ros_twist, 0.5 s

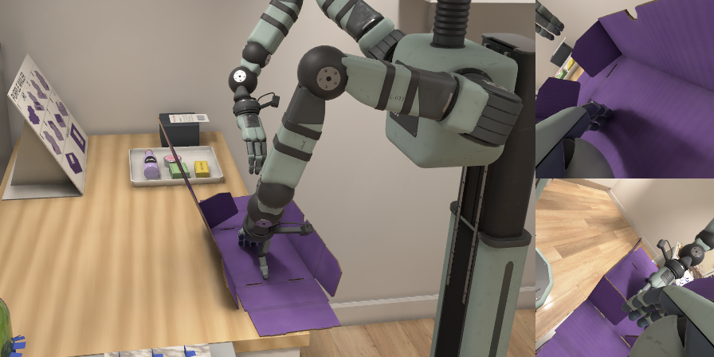R 383 -235 919, 0 2 -100, -6 100 2, 68, tips 13 1 104, 18 83 105, 3 82 105, -11 82 102. L 429 29 799, 0 0 -100, -2 100 0, 81, tips 12 31 89, 18 -110 90, 3 -111 90, -11 -111 88. Base. Camera 701 1270 1530, -21 -90 -39, -98 21 3

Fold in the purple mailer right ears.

right_twist: {linear: {x: -0.028, y: -0.125, z: -0.108}, angular: {x: 0.83, y: 0.00, z: -0.22}}
right_gripper: {position: 0.051}
right_thumb: {thumb_x: 0.000, thumb_y: 0.013, thumb_z: 0.001}
right_index: {index_x: 0.000, index_y: -0.013, index_z: 0.000}
right_middle: {middle_x: 0.000, middle_y: -0.007, middle_z: 0.000}
right_ring: {ring_x: 0.000, ring_y: -0.011, ring_z: 0.000}
left_twist: {linear: {x: 0.000, y: -0.001, z: 0.000}, angular: {x: 0.00, y: 0.00, z: 0.00}}
left_gripper: {position: 0.081}
left_thumb: {thumb_x: 0.000, thumb_y: 0.000, thumb_z: 0.000}
left_index: {index_x: 0.000, index_y: 0.000, index_z: 0.000}
left_middle: {middle_x: 0.000, middle_y: 0.000, middle_z: 0.000}
left_ring: {ring_x: 0.000, ring_y: 0.000, ring_z: 0.000}
cmd_vel: {linear: {x: 0.000, y: 0.000}, angular: {z: 0.000}}
